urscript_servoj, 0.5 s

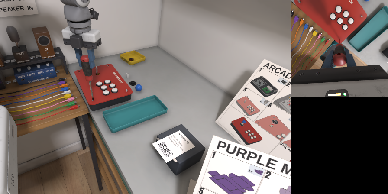R joints -34 20 119 0 40 166, 427 252 223, 1 0 -100, 75 -66 0, 31. Torso joints 570. Base. Camera 319 -346 554, 40 66 -63, 88 -48 6
servoj([-0.6016, 0.3538, 2.0783, -0.0004, 0.7022, 2.8935])
rq_move(183)
set_torso([0.570])
set_base([0.000, 0.000, 0.0000])

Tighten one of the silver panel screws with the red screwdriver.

servoj([-0.6011, 0.3447, 2.0737, 0.0065, 0.7178, 2.0249])
rq_move(205)
set_base([0.000, 0.000, -0.0001])
